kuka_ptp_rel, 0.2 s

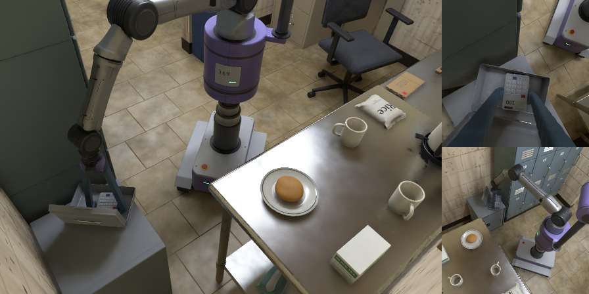R joints 26 74 73 3 31 -43, 797 -365 27, 5 1 -100, -24 97 0, 95. Torso joints 193. Camera 1485 209 1333, -66 -10 -75, -21 98 5

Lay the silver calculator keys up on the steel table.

PTP_REL {A1 0.01, A2 -0.39, A3 0.26, A4 0.00, A5 0.12, A6 -0.01}
GRIP(89.7)
